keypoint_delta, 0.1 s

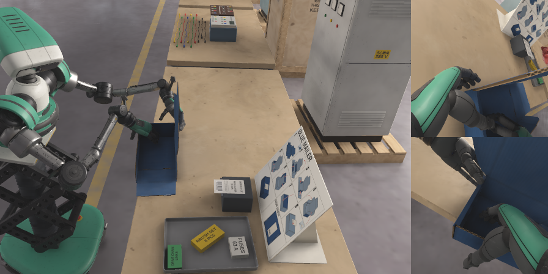R -250 983 1417, -8 95 29, 99 5 11, 93, tips 15 -7 124, 21 101 126, 4 101 125, -13 102 121, -28 101 104. L -130 933 1470, -27 29 -92, -88 -47 11, 83, tips 15 2 125, 21 -96 125, 4 -96 125, -12 -96 122, -27 -96 106. Base. Camera 1012, 2 56 83, 100 -4 0

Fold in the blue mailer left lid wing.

R498500494509506487500501492t500501500i500500500m500500500r500499500l500500500 L492498511502501495513500499t500501500i500500500m500500500r500500500l500500500
